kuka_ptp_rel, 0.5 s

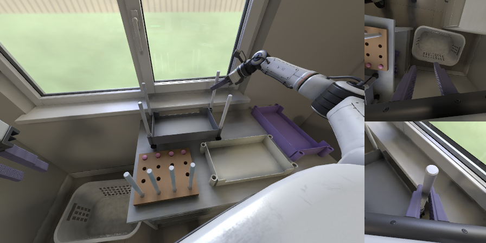R joints 77 63 -73 56 -68 57 135, 660 -483 1019, 62 34 -71, 48 -88 0, 15. L joints 98 59 -85 108 95 -96 -130, 452 280 1044, 9 -2 -100, -1 100 -2, 44. Torso joints 399. Base. Head -25 44. Camera 145 -35 1372, 65 -31 -69, -42 -91 0

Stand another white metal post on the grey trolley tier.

R: PTP_REL {A1 -4.55, A2 -0.75, A3 0.31, A4 -1.14, A5 2.14, A6 -3.58, A7 -3.25}
R: GRIP(0.4)
